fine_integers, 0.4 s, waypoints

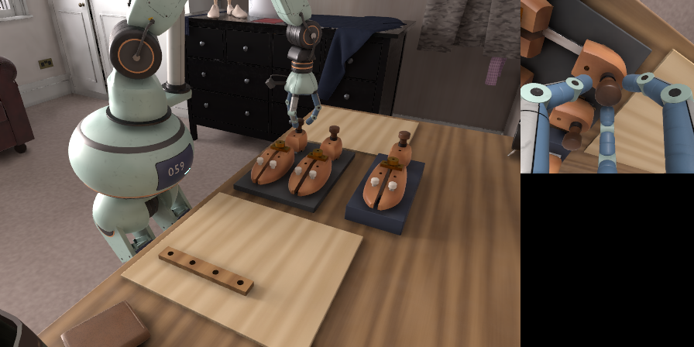R 282 318 109, 0 0 -100, -1 100 0, 39, tips 0 -27 146, 24 14 146, -24 14 146. Base. Camera 701 -684 538, -42 76 -49, 88 48 0
28210,31832,10939,-167,31409,42,3878,0,-2726,14632,2369,1393,14618,-2373,1374,14646,0,0,0

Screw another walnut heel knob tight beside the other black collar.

28301,31869,10937,-13607,28305,-77,3862,0,-2735,14631,2364,1448,14621,-2374,1382,14640,0,9,0
